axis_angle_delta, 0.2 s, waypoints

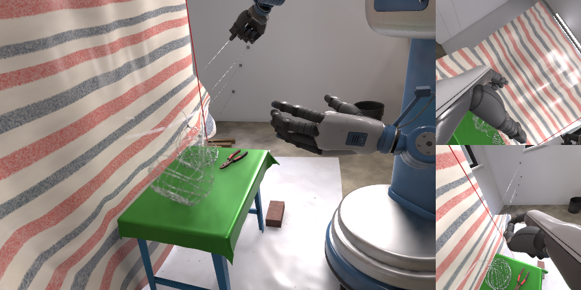R 488 -531 566, 63 -39 -67, -62 -77 -13, 0, tips 47 111 134, 41 156 172, 7 57 91, -14 54 83, -31 53 77. L 605 103 472, -2 -99 15, -100 1 -9, 136, tips 21 15 175, 30 -148 177, 6 -149 178, -18 -150 173, -40 -147 146. Camera 1090 710 741, -33 -84 -43, -90 41 -12

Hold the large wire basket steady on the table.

right position: 0.3 -0.3 -0.4; rotation: 0.45 -0.75 -0.49 5.6; thumb: 0.0 0.0 0.0; index: 0.0 0.0 0.0; middle: 0.0 0.0 0.0; ring: 0.0 0.0 0.0; little: 0.0 0.0 0.0
left position: 0.0 0.0 0.0
